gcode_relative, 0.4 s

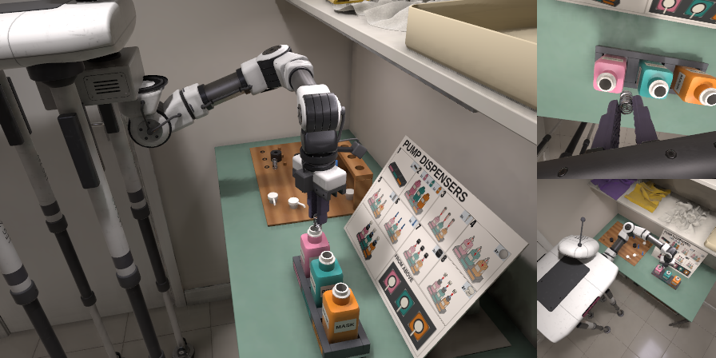R 587 -367 210, -1 0 -100, 37 -93 -1, 17. Base. Camera 406 -1012 703, 11 85 -52, 98 -17 -6

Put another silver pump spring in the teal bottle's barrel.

G91 G1 X2.6 Y-43.8 Z-10.0 A0.0 B0.0 C0.0 S9.9
